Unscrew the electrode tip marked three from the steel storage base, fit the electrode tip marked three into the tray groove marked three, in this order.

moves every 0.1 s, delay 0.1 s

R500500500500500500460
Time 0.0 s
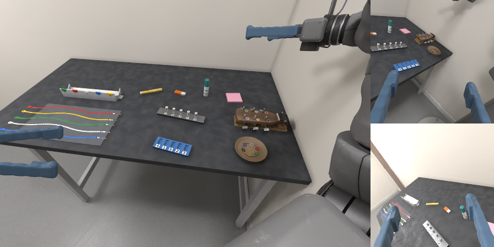C545 R555548391432527569574526563124e552474306 L431579308585540534544478413124e372609224

R500500504499500497460
R500500510497501492460
R500500524493503482500
R500499541488506471500
R499498558483511460460
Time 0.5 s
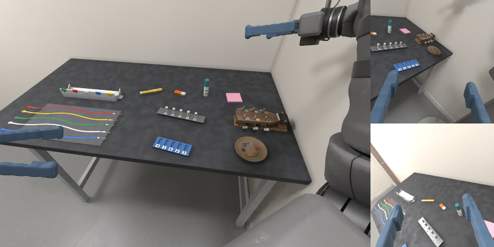C545 R555548395437537568577520561100e546475307 L431579308585540534544478413124e371609224

R498497572480516453460
R496495580482521450460
R493493585486525448463
R489492586494528447500
R485491586503528444500
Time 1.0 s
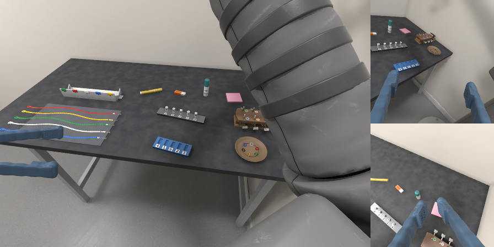C545 R556547420483577561589486543020e510497320 L431579308585540534545478413124e371609224

R479492581514525442500
R473493574523518439500
R468495563530509439500
R463497552534499439500
R460500541536490440500
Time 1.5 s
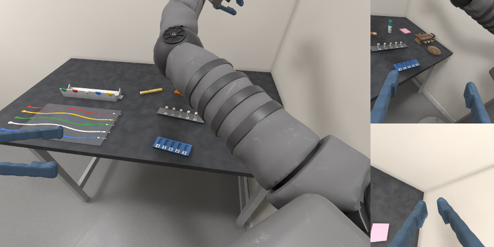C545 R551543451558551563560420509020e496538333 L431579308585540534545478413124e372609224

R457502530536483441500
R456505520534476443500
R454509512531471444500e577628495
R452514504528467445500e608610499
R450520498524465445500e635583504
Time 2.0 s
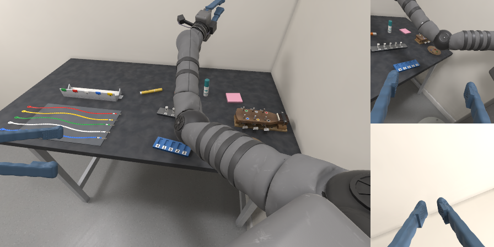C545 R537543463552468579489405469020e504588332 L431579308585540534544478413124e372609224

R450527493521462445500e650548509
R451533486517460445500e650510513
R453541480513458443500e636477517
R455547474509457442500e616449520
R460553468505457441500e590430522
